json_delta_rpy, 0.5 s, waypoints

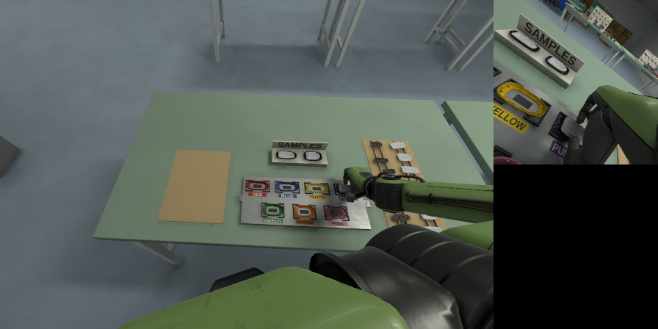R 324 -434 15, 0 -3 -100, 93 -36 1, 13, tips 18 28 106, 18 67 107, 7 44 64, -10 42 58. Base. Camera 117 -21 665, 52 -16 -84, -29 -96 0

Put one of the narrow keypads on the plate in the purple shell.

{"arm": {"position": {"x": 0.0, "y": -0.2, "z": -0.2}, "rotation": {"roll": 0.0, "pitch": 0.0, "yaw": -0.1}, "grip": 0.16, "thumb": {"thumb_x": 0.0, "thumb_y": -3.0, "thumb_z": 0.1}, "index": {"index_x": -0.3, "index_y": 2.0, "index_z": 0.1}, "middle": {"middle_x": 0.0, "middle_y": 0.0, "middle_z": -0.1}, "ring": {"ring_x": 0.0, "ring_y": 0.0, "ring_z": -0.1}}}
